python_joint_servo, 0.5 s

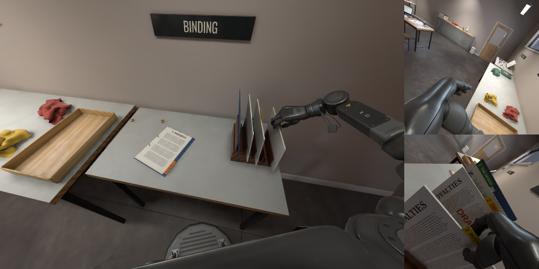R joints 59 74 -64 69 -49 66 80, 475 -473 991, 32 6 -95, 25 96 15, 21, tips 15 29 124, 24 65 125, 6 64 125, -10 40 66, -21 39 59. L joints 51 130 -1 139 -97 100 -24, 235 465 1393, 84 28 -47, 34 -94 6, 96, tips 15 12 123, 21 -106 124, 4 -106 125, -13 -107 122, -28 -104 102. Torso joints 373. Base. Head -10 48. Camera 68 -15 1463, 66 -12 -74, -17 -98 0
right.servo_j([1.024, 1.294, -1.124, 1.201, -0.850, 1.145, 1.390])
right.gripper.move(0.021)
right.move_thumb(0.015, 0.029, 0.124)
right.move_index(0.024, 0.065, 0.125)
right.move_middle(0.006, 0.064, 0.125)
right.move_ring(-0.010, 0.040, 0.066)
right.move_little(-0.021, 0.039, 0.059)
left.servo_j([0.896, 2.266, -0.016, 2.429, -1.696, 1.739, -0.415])
left.gripper.move(0.096)
left.move_thumb(0.015, 0.012, 0.123)
left.move_index(0.021, -0.106, 0.124)
left.move_middle(0.004, -0.106, 0.125)
left.move_ring(-0.013, -0.107, 0.122)
left.move_little(-0.028, -0.104, 0.102)
torso.move(0.373)
base.move(0.000, 0.000, 0.000)
head.move(-0.175, 0.837)

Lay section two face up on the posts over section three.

right.servo_j([1.092, 1.315, -1.173, 1.333, -1.087, 1.072, 1.611])
right.gripper.move(0.008)
right.move_thumb(0.015, 0.034, 0.124)
right.move_index(0.024, 0.057, 0.125)
right.move_middle(0.006, 0.055, 0.125)
